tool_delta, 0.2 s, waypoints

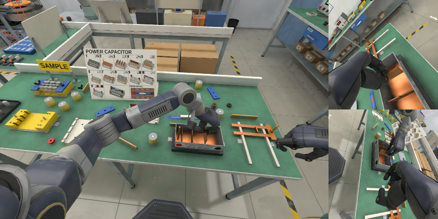R 406 440 180, 0 100 0, -86 0 51, 13, tips 17 27 106, 17 66 108, 6 44 74, -10 40 66, -22 40 59. L 186 535 320, 3 100 1, -99 3 10, 0, tips 14 -40 124, 24 -52 125, 5 -52 125, -10 -43 56, -22 -42 51. Base. Head 6 50. Camera 647, 0 77 64, 100 0 0

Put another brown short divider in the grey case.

R500500500500500500501t501500500i500500500m500500500r500500499l500500500 L500501514500500500501t503479491i497510495m501511494r500500500l500500500 B500500500
